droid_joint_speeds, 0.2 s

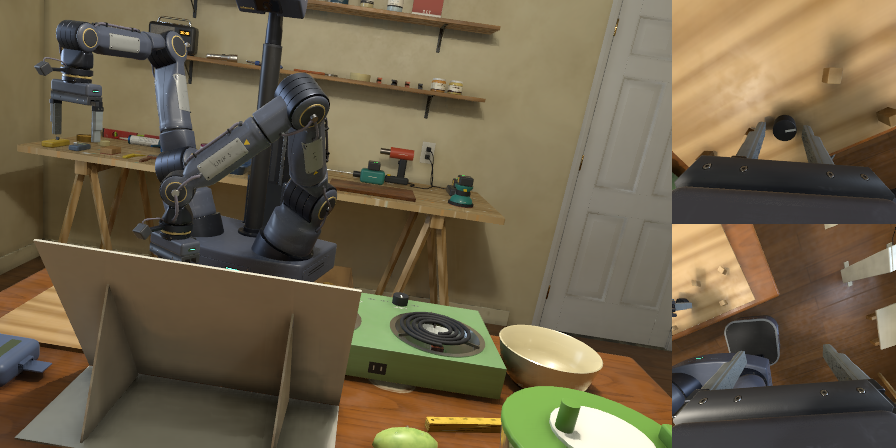R joints 1 -9 0 99 -20 89 -1, 322 -319 311, 0 0 -100, 1 -100 0, 110. L joints -9 44 20 109 -45 48 44, 406 46 34, 0 0 -100, -28 -96 0, 52. Torso joints 434. Base. Camera 1312 705 502, -92 -31 -25, -35 93 14

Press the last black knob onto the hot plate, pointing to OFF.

[0.00, 0.00, 0.00, 0.00, 0.00, 0.00, 0.00, 0.00, -0.01, 0.06, -0.05, 0.01, -0.05, -0.07, 0.03, 0.53, 0.000, 0.000, 0.000, 0.00]
